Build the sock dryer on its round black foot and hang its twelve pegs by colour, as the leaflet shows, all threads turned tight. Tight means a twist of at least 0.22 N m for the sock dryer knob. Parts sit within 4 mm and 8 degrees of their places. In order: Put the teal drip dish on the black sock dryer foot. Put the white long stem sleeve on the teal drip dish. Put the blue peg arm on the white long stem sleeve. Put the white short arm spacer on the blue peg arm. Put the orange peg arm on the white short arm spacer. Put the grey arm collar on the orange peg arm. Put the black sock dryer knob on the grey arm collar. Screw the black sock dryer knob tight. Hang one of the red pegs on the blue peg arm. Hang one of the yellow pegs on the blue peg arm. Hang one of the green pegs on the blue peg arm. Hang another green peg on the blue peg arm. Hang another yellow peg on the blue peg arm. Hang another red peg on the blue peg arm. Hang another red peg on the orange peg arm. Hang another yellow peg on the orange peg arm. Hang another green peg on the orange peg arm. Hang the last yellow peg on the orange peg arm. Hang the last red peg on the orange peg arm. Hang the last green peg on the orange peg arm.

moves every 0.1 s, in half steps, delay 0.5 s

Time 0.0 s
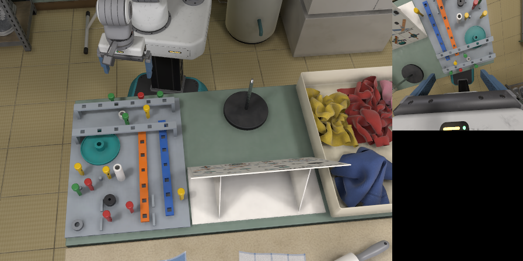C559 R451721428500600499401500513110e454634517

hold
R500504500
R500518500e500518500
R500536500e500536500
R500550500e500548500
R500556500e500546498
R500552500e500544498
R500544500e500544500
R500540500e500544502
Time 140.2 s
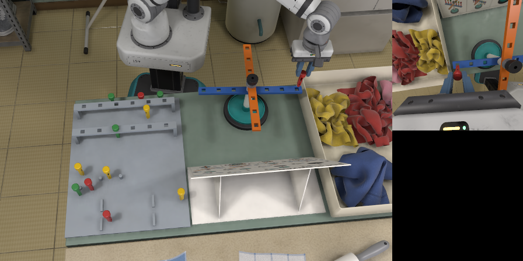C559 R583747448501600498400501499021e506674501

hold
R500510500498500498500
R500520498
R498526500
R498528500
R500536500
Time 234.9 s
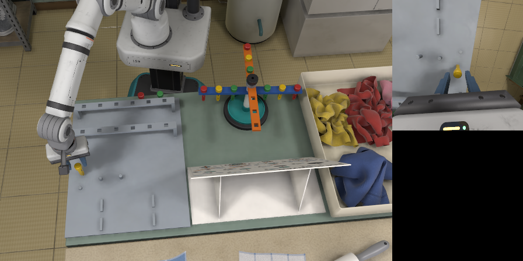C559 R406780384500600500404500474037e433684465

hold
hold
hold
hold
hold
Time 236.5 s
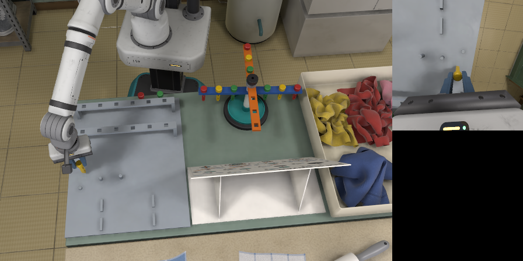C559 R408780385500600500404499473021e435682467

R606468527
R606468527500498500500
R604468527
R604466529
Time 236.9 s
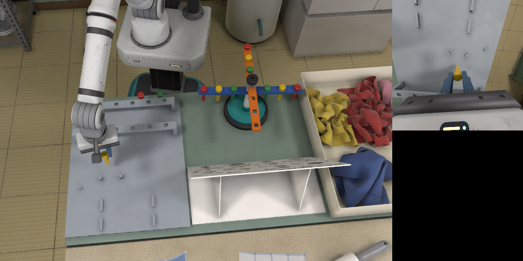C559 R428774390499600499404499473021e445674474

R604466529
R604466529502498498500
R604466527
R604466527
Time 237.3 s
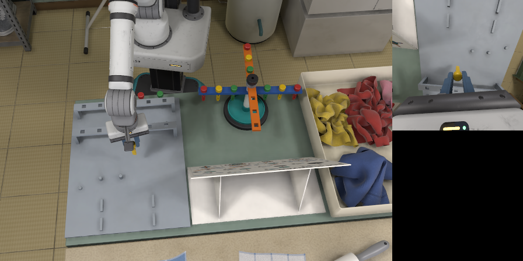C559 R453766396500600499404499472021e454668481

R604466527500498500500
R604466529
R604466529
R604466529
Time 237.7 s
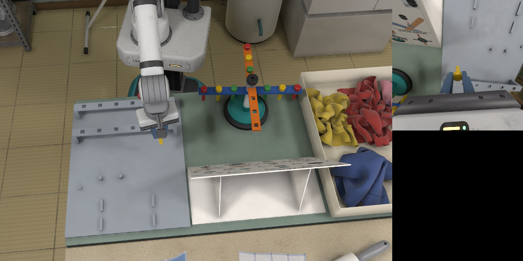C559 R474760402500600499404499471021e462665487

R604466529500498498500
R604466529
R604466531
R604468531
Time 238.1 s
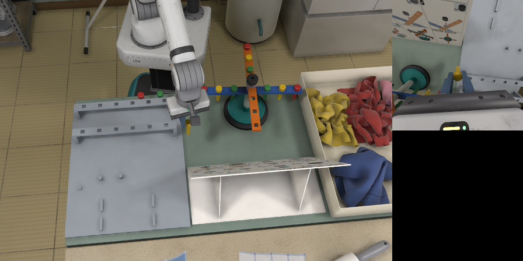C559 R495753407499600499405499470021e469664491

R602470529
R592472527500498500500
R578478523
R552496515
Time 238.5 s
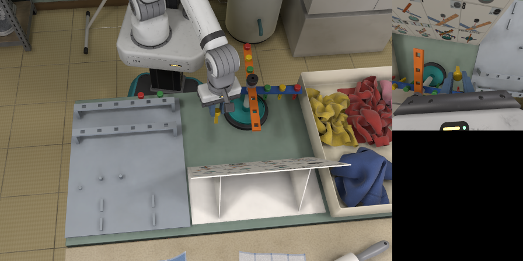C559 R514747412500600499405500469021e476664493

R526510508
R508512502
hold
hold
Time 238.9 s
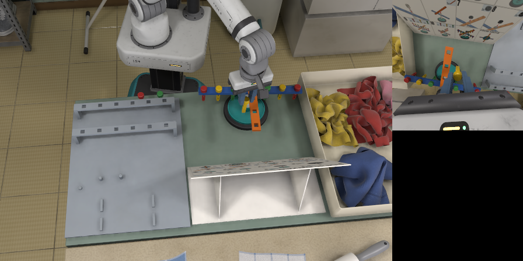C559 R535740418500600499405500469021e484666494

hold
hold
hold
hold
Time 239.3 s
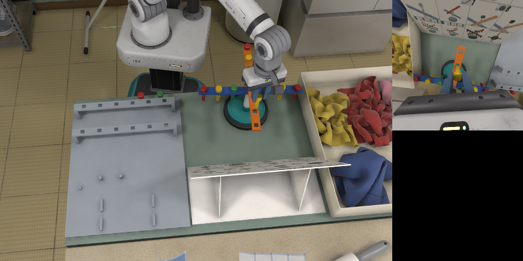C559 R545740421500600499405500468021e488667493

R498510502500500498500
R498522502
R498528502
R500528502
R500534500
R500544500
R500550500
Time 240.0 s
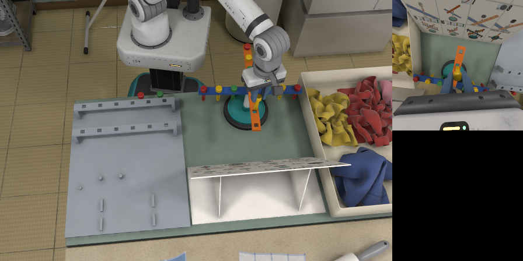C559 R544741421501600499405501468021e488667494

R500548500
R500538500
R500526500
hold
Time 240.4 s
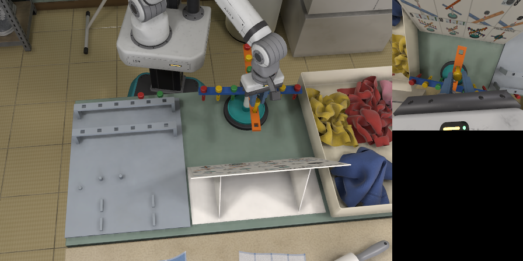C559 R544747421501600499405501468021e488668493

R500502502
hold
R500500500
hold
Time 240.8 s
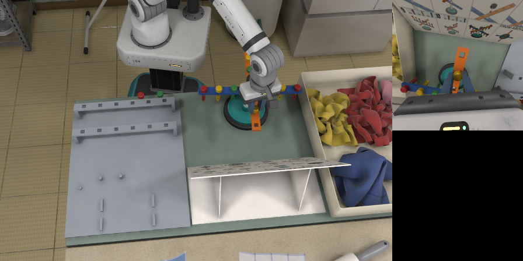C559 R544756421501600499405501468021e489669491

hold
hold
R500500500498500500511
hold
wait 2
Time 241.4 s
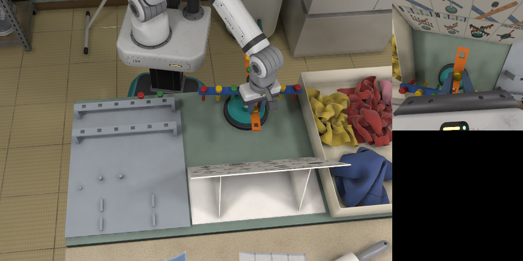C559 R544758421501600499405501468021e490670491

hold
hold
hold
hold
R500486500
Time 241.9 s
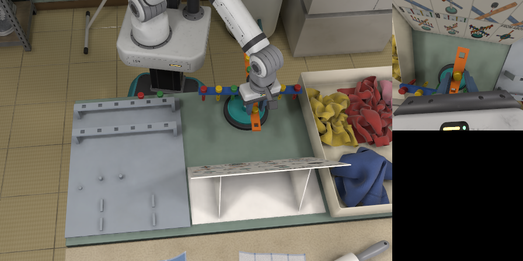C559 R544758421501600498405500468032e490669491

R498470502
R484448506498498498500
R464440511494496498505
R432456521492496498500
R408486531492496498500
R396512535494496498500
R396522533494496498500
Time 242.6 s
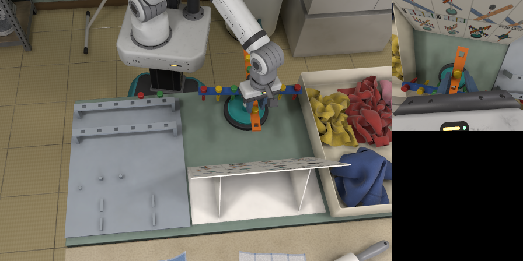C559 R544754421501600498405500468032e489669492

R398528533494498498500
R398528533494498498500
R396528533494496498500
R396530531494496498500
